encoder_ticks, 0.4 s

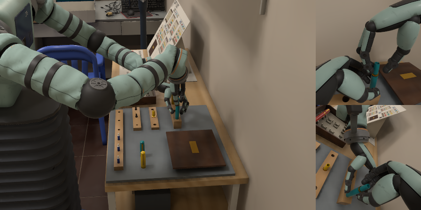R joints 65 39 -56 82 98 -68 1, 552 -63 108, 0 -2 -100, 42 91 -2, 15, tips 12 25 104, 20 53 105, 5 53 105. L joints 49 27 -55 83 43 -31 93, 551 -56 67, -1 -82 -58, -100 1 0, 18, tips 12 -24 104, 20 -55 105, 6 -55 105. Torso joints 286. Base. Camera 391 -1082 661, 8 87 -48, 100 -9 0
2788,2491,1414,2978,3160,1277,2061,15,12,25,104,20,53,105,5,53,105,2604,2353,1417,2990,2535,1700,3103,18,12,-24,104,20,-55,105,6,-55,105,286,0,0,2048

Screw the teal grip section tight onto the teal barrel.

2877,2333,1466,2600,3553,891,1474,15,12,25,105,20,53,105,5,52,105,2603,2353,1417,2991,2534,1700,3103,18,13,-24,104,20,-55,105,6,-54,105,286,0,0,2048
